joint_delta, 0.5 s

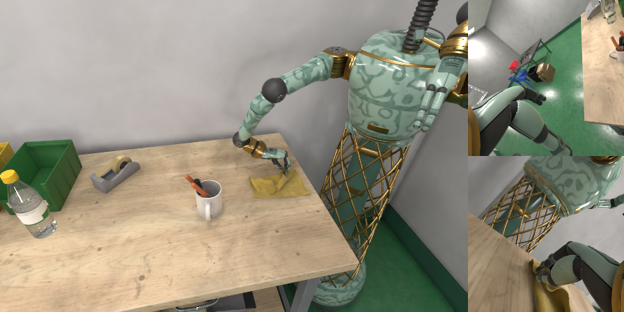R joints 83 26 -18 71 -131 85 -6, 235 -238 848, -16 40 -90, -34 84 43, 0, tips 13 34 105, 19 44 106, 4 39 106. L joints 146 34 84 119 106 87 -96, 326 72 1216, 0 0 -100, -100 0 0, 81, tips 13 10 103, 18 -89 104, 3 -89 105. Torso joints 765. Camera 963 15 1495, -66 -43 -62, -55 84 1

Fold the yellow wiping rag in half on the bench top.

R725460442820580263457501t501513495i498489496m500496498 L499500499503499499502500 T501
